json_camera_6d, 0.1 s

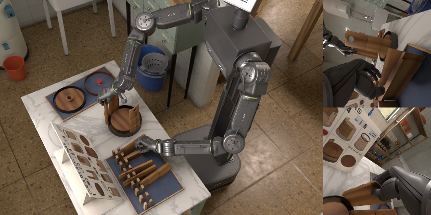R -285 -23 1749, -12 46 88, -99 4 -15, 1, tips 13 33 104, 20 46 105, 5 47 106, -8 36 47, -18 35 43. L -109 205 1732, -61 57 55, 50 81 -29, 21, tips 12 -22 104, 20 -57 105, 6 -56 105, -9 -34 55, -18 -33 50. Base. Camera 1637, 6 -58 -82
{"right": {"position": [-0.285, -0.023, 1.749], "rotation": [0.099, 0.887, -0.450, -0.988, 0.035, -0.148], "gripper": 0.001, "thumb": [0.013, 0.033, 0.104], "index": [0.020, 0.046, 0.105], "middle": [0.005, 0.047, 0.106], "ring": [-0.008, 0.036, 0.047], "little": [-0.018, 0.035, 0.043]}, "left": {"position": [-0.109, 0.205, 1.732], "rotation": [0.614, -0.096, 0.784, 0.501, 0.814, -0.293], "gripper": 0.021, "thumb": [0.012, -0.022, 0.104], "index": [0.020, -0.057, 0.105], "middle": [0.006, -0.056, 0.105], "ring": [-0.009, -0.034, 0.055], "little": [-0.018, -0.033, 0.050]}, "base": [0.000, 0.000, 0.000]}

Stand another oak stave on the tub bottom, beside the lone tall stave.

{"right": {"position": [-0.283, -0.023, 1.750], "rotation": [0.099, 0.887, -0.450, -0.988, 0.035, -0.148], "gripper": 0.000, "thumb": [0.020, 0.077, 0.069], "index": [0.013, 0.020, 0.088], "middle": [0.003, 0.021, 0.088], "ring": [-0.008, 0.036, 0.047], "little": [-0.018, 0.035, 0.043]}, "left": {"position": [-0.109, 0.205, 1.733], "rotation": [0.614, -0.095, 0.784, 0.501, 0.814, -0.293], "gripper": 0.022, "thumb": [0.012, -0.022, 0.104], "index": [0.020, -0.057, 0.105], "middle": [0.006, -0.056, 0.105], "ring": [-0.009, -0.034, 0.055], "little": [-0.017, -0.033, 0.049]}, "base": [0.000, 0.000, 0.000]}
